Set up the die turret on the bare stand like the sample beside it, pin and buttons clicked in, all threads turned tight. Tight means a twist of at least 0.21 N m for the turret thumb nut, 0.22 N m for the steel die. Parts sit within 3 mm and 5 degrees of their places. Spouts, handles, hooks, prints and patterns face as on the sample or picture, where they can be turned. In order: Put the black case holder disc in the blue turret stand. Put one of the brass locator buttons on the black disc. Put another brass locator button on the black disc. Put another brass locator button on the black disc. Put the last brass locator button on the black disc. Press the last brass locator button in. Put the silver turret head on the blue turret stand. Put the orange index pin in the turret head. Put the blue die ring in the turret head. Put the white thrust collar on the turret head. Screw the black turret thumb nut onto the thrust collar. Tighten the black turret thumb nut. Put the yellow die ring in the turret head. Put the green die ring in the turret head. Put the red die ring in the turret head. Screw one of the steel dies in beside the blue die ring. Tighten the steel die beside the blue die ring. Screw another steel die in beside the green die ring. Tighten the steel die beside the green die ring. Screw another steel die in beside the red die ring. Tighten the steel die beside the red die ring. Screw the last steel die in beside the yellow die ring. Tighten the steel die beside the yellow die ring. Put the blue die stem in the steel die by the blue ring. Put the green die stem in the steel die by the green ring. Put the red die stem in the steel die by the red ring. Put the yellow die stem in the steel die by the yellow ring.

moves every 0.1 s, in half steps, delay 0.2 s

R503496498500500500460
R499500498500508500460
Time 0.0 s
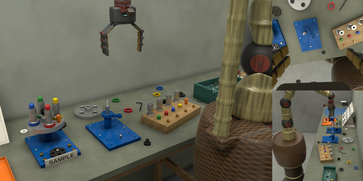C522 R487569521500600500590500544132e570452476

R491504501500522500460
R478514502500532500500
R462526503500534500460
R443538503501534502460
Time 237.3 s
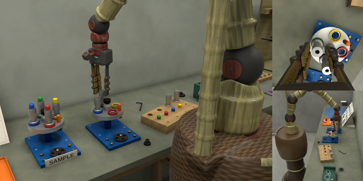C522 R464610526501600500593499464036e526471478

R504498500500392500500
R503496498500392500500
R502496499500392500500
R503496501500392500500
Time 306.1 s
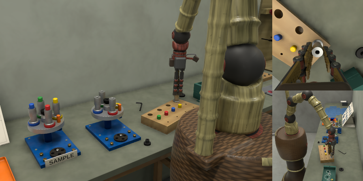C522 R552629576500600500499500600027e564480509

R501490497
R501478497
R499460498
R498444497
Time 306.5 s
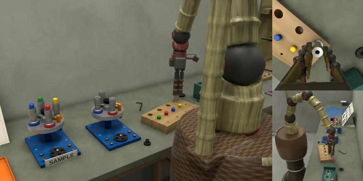C522 R552629576500600499499501600026e564479508

R496434493502492499500
R489434490500478500500
R478442483500468500500
R464448473500462500500
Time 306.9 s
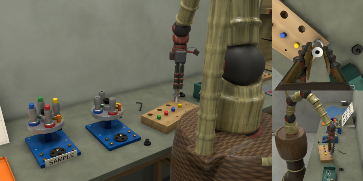C522 R552618575500600500495500600026e565472501

R449452461500462500500
R434454452500462500500
R423460442500462500500
R415464436498462501500
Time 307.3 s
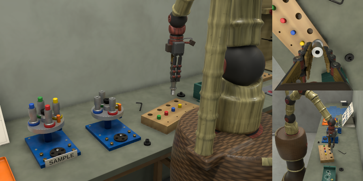C522 R543608569500600500469500595026e561466492

R411470433498464501500
R408474433498466501500
R408478433498468501500
R408478433498468501500
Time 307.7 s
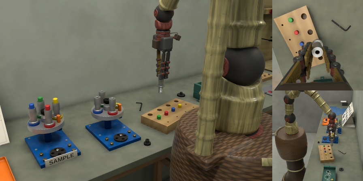C522 R525601556501600501444500583026e555462482

R411480433498466501500
R411480433499466503500
R411482433499464503500
R412486435498462501500
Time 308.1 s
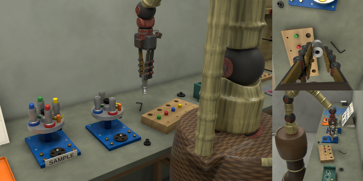C522 R505597542501600500426501567026e550460475

R419492442498462501500
R429498450498462501500
R445504461499462503500
R462512470499460503500
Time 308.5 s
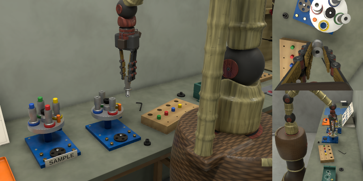C522 R487596528501600500410501544026e543460470

R478518481498466501500
R490520492498476501500
R499514498499486503500
R502504499
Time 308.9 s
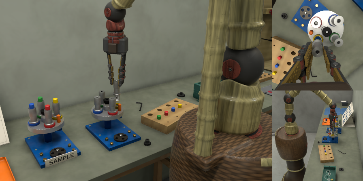C522 R479599523501600500402501519026e539462471

R503496498500500500500
hold
hold
R504498500
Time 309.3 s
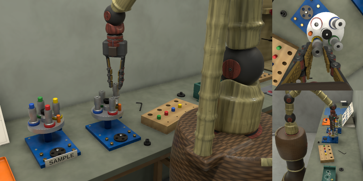C522 R479601523500600500401500516026e539462471

R506500501
R506502501
R504502500
R504504500
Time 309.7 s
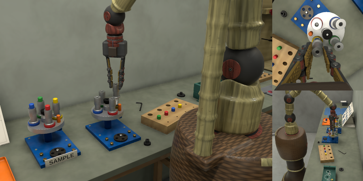C522 R479602523500600500401500516026e538462472

R504508500
R503508501
R502510499
R502518499
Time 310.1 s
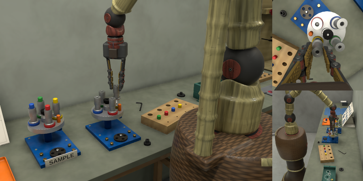C522 R480604523500600500401500516026e538463472

R501526497
R502522499
R502510499
hold
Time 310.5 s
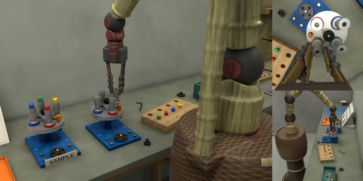C522 R479608523500600500401500516026e536465474

R502498499
hold
hold
R502498499501544502500
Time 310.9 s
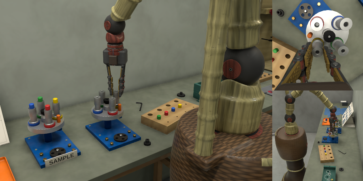C522 R479610523500600500401501516026e535466475

R502498499501588502500
R502498499501606502500
R502498499501608502500
R503498498501608502500
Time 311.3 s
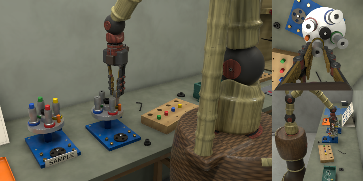C522 R479610523501600500415500553026e535466475

R503498498501608502500
R503498498501610502500
R503498498501610502500
R502498496501608502500
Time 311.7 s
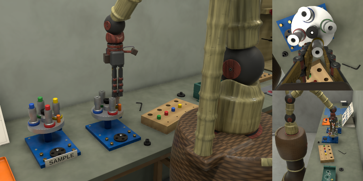C522 R479610523501600500487500599026e535466475

R502498496501608502500
R502498496500610500500
R502498496500610500500
R502498496500608500500
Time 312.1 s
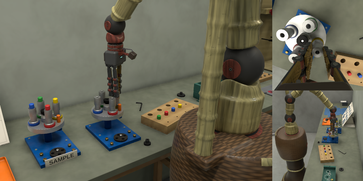C522 R480610523500600500553500585026e535466475

R502498496500608500500
R502498496500610500500
R501498494500610500500
R501498494500610500500
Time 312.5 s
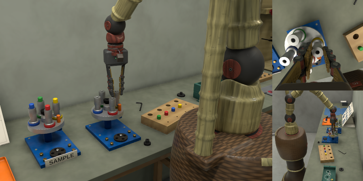C522 R480610523500600499599500513026e535466475

R501498494500608500500
R501496494500608500500
R500496496500610500500
R500496496500610500500
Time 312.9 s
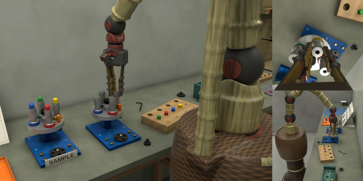C522 R480610523500600500579500439026e535466474

R500496496498608501500
R500496496499608503500
R501496497501608502500
R501496497501610502500
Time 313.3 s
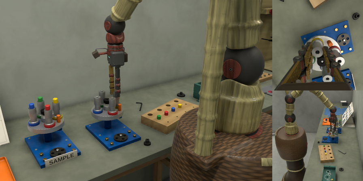C522 R480610523501600500513500401026e535466475

R501496497501602502500
R501496497501566502500
hold
hold
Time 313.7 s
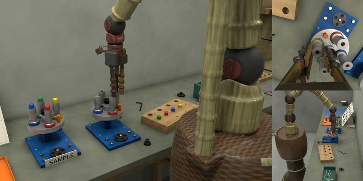C522 R480610523500600500451500413026e535466475

hold
R501498497500502500510
hold
hold
hold
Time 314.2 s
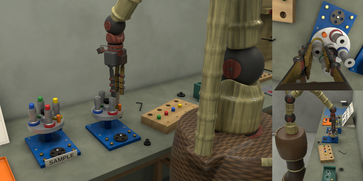C522 R480610523500600500447500415026e535466475

hold
hold
hold
hold
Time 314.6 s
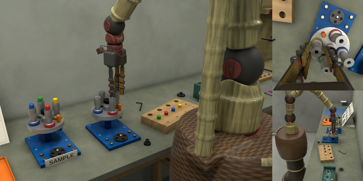C522 R479610522500600500447500415036e535466475

R504496500498476501500
R502496499498434501500
R502496499500402500500
R504496500500392500500
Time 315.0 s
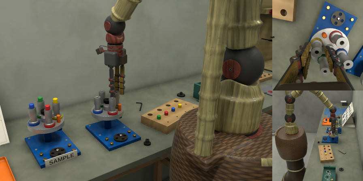C522 R479610523500600499466499406036e535466475

R504496500500392500500
R504496500500392500500
R502498499500392500500
R502498499500392500500
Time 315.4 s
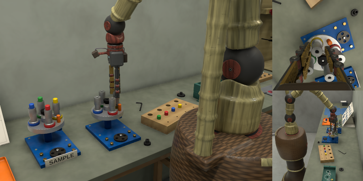C522 R479610523501600500543499410036e535466475

R503496501498392501500
R504496500498390501500
R504496500500390500500
R504496500500392500500
